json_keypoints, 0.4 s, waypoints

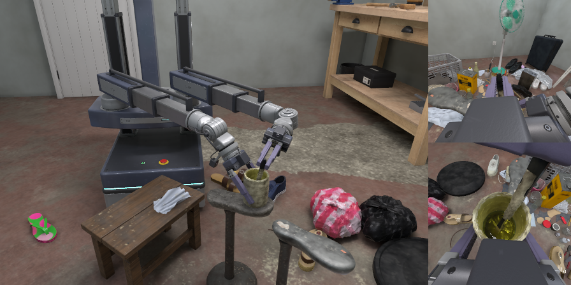R 736 384 433, 43 50 -75, 76 -66 0, 74. L 774 389 563, 82 -53 -20, -49 -84 23, 13. Camera 1506 190 1000, -89 7 -44, 9 100 -1
{"right": {"points": [683.6, 324.1, 523.1, 700.0, 415.0, 433.2, 771.1, 353.4, 433.0]}, "left": {"points": [675.3, 452.9, 587.4, 765.9, 375.2, 566.9, 781.8, 402.6, 559.3]}}

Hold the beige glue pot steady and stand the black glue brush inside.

{"right": {"points": [683.8, 323.9, 523.4, 702.0, 413.3, 433.5, 769.3, 354.8, 433.3]}, "left": {"points": [677.1, 451.2, 585.8, 770.2, 379.0, 560.8, 779.9, 396.0, 556.1]}}
